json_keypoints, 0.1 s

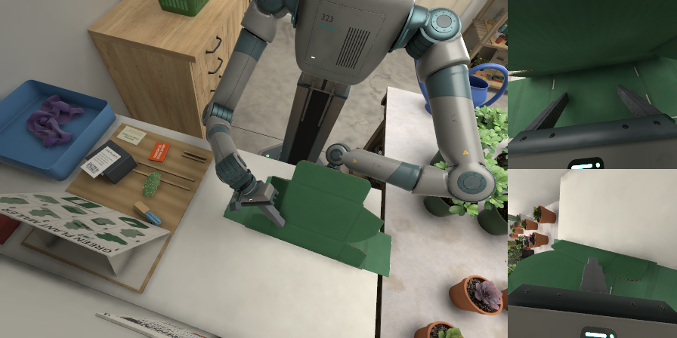R 613 8 87, 8 68 -73, 1 -73 -68, 0. L 544 115 20, 67 0 -74, 0 -100 0, 120. Base. Camera 929 -10 875, -51 -14 -85, -35 94 5
{"right": {"points": [603.0, -73.3, 174.2, 612.8, 15.7, 93.7, 612.9, 1.1, 80.1]}, "left": {"points": [463.2, 115.1, 108.3, 544.2, 45.3, 19.6, 543.8, 185.4, 19.6]}, "base": [0.0, 0.0, 0.000]}

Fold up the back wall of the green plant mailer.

{"right": {"points": [557.3, -67.3, 159.4, 585.3, 17.0, 78.0, 585.4, 1.9, 64.9]}, "left": {"points": [452.7, 115.0, 84.4, 544.3, 45.5, 6.5, 543.9, 185.5, 6.9]}}
